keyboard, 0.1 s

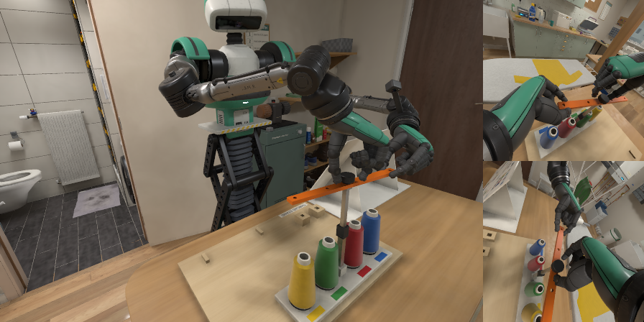R 204 194 405, 0 100 1, 99 0 14, 23, tips 15 20 124, 15 73 125, 6 43 74, -10 41 66, -22 40 59. L 311 211 457, -75 58 -32, -39 0 92, 4, tips 16 -34 124, 16 -61 126, 7 -45 63, -10 -43 56, -22 -42 51. Base. Camera 464, -2 36 93, 100 5 0

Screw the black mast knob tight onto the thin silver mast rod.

R> a2 f1 w3 L> x4
